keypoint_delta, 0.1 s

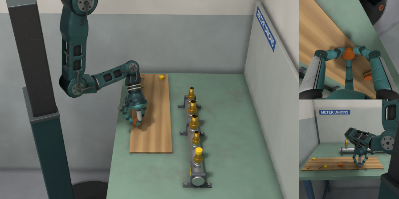R -62 1108 1330, 0 100 0, -33 0 94, 25, tips 0 -21 151, 17 10 152, -19 11 152. Base. Camera 1960, 0 60 80, 100 0 0

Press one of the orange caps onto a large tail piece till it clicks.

R518481492496500515504500486t500521489i473484482m527484483 B500500500
